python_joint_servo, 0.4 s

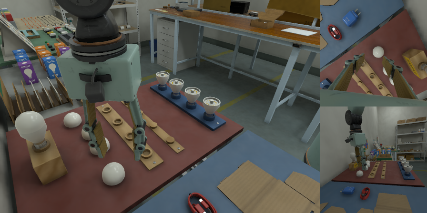R joints 31 39 101 -1 40 -77, 692 -403 91, -2 -1 -100, 73 -69 -1, 75. Torso joints 115. Base. Camera 813 -87 436, -51 -65 -57, -79 61 0
arm.servo_j([0.540, 0.688, 1.771, -0.025, 0.697, -1.336])
arm.gripper.move(0.075)
torso.move(0.115)
base.move(0.000, 0.000, 0.000)

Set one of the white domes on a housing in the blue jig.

arm.servo_j([0.527, 0.724, 1.737, -0.003, 0.670, -1.392])
